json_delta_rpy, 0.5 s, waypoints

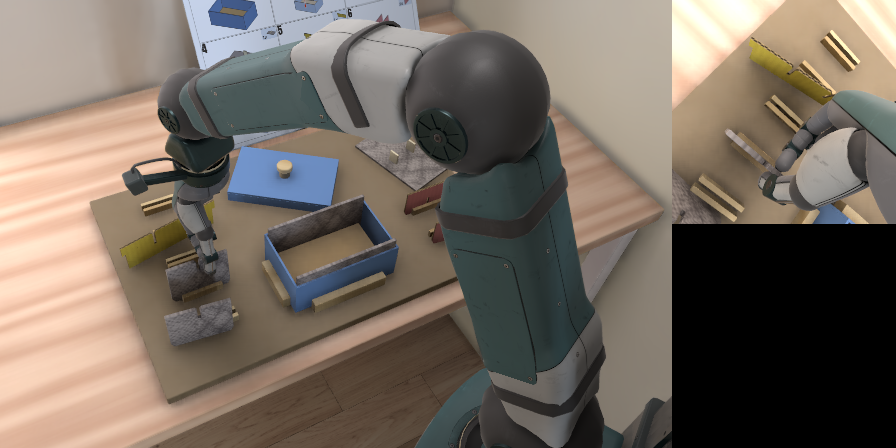R 496 -31 68, -52 31 -80, 69 -41 -60, 0, tips 19 38 123, 19 50 107, 6 44 68. Base. Camera 117 355 777, 30 -57 -76, -85 -52 6

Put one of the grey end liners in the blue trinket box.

{"arm": {"position": {"x": -6.4, "y": -4.4, "z": 77.1}, "rotation": {"roll": -0.1, "pitch": 0.3, "yaw": -3.9}, "thumb": {"thumb_x": 1.8, "thumb_y": 6.6, "thumb_z": -1.3}, "index": {"index_x": 0.1, "index_y": -1.0, "index_z": -0.3}, "middle": {"middle_x": -0.1, "middle_y": 0.1, "middle_z": 0.5}}, "base": {"forward": -0.1, "left": 0.0, "turn_left": 0.0}}
